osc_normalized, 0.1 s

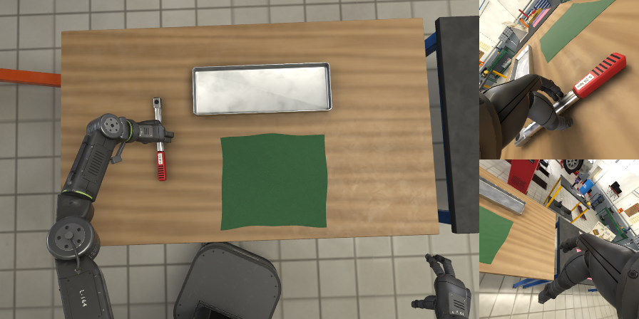R 485 -275 1203, 0 0 -100, 100 0 0, 81, tips 13 -11 103, 20 89 104, 5 90 105, -8 33 56, -18 32 50. L 555 431 874, 0 0 -100, -47 88 0, 41, tips 13 -12 105, 20 -66 105, 5 -66 105, -8 -34 56, -18 -33 50. Base. Camera 521 142 1939, 7 4 -100, 39 -92 -1

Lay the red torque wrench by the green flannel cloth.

[0.000, 0.000, 0.000, 0.000, 0.000, 0.000, -1.00, 0.000, 0.000, 0.000, 0.000, 0.000, 0.000, 0.000, 0.000, 0.000, 0.000, 0.000, 0.000, 0.000, 0.000, 0.000, 0.003, -0.002, -0.002, 0.000, 0.000, 0.000, -0.01, 0.000, 0.000, 0.000, 0.000, 0.000, 0.000, 0.000, 0.000, 0.000, 0.000, 0.000, 0.000, 0.000, 0.000, 0.000, 0.000, 0.000, 0.000]
